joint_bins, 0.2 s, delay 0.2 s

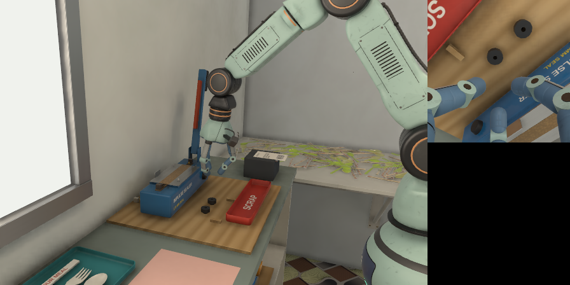R joints 6 19 105 1 41 -23, 485 -53 117, 11 -2 -99, 95 28 10, 30, tips 0 -23 147, 20 11 147, -20 11 147. Torso joints 264. Base. Camera 171 836 456, 32 -91 -27, -94 -34 3

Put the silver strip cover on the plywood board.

133 142 102 132 141 137 54 128 128 128 128 128 128 128 128 128 128 128 128 128
